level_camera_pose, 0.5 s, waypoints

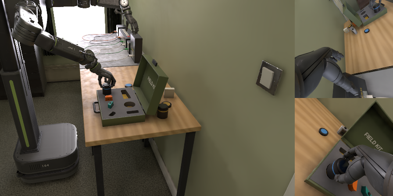R -202 595 1184, 0 100 1, 96 0 26, 42, tips 13 13 104, 20 68 105, 6 68 105, -8 35 48, -18 34 43. L -108 436 1771, 0 100 0, -61 0 79, 81, tips 13 10 103, 18 -89 104, 3 -90 105, -11 -90 102, -24 -88 86. Base. Camera 1485, 2 49 87, 100 -4 0
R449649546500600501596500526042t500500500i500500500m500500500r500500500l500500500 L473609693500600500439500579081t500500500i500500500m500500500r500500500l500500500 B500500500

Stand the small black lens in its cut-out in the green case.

R449655546500600501596500526028t501519496i499490499m500491498
